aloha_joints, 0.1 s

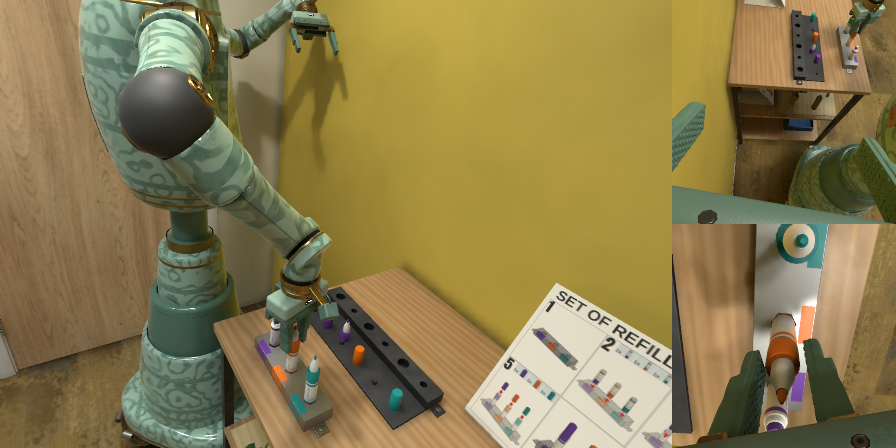R joints 11 86 -61 108 77 -52 -82, 228 -471 107, -1 0 -100, -79 -61 1, 29. L joints 54 71 -20 119 -87 98 -61, 361 243 564, 16 -75 -64, -98 -18 -3, 110. Torso joints 495. Base. Camera 121 -985 636, 26 85 -46, 97 -23 12
[0.943, 1.247, -0.349, 2.070, -1.516, 1.716, -1.072, 1.00, 0.197, 1.499, -1.061, 1.892, 1.350, -0.908, -1.430, 0.27, 0.495, 0.000, 0.000, 0.000]

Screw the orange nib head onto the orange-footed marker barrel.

[0.943, 1.247, -0.349, 2.070, -1.516, 1.716, -1.072, 1.00, 0.197, 1.500, -1.065, 1.891, 1.344, -0.898, -1.920, 0.27, 0.495, 0.000, 0.000, 0.000]
